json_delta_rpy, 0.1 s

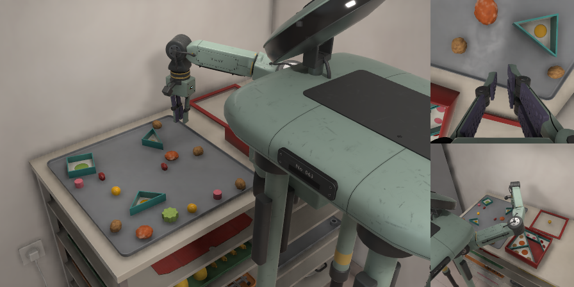R 768 -64 98, 0 2 -100, 93 37 0, 17. Base. Camera -371 615 868, 68 -49 -55, -59 -81 -1

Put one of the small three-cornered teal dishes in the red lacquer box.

{"arm": {"position": {"x": 13.2, "y": 20.5, "z": -5.4}, "rotation": {"roll": -0.2, "pitch": 0.0, "yaw": 2.1}}}
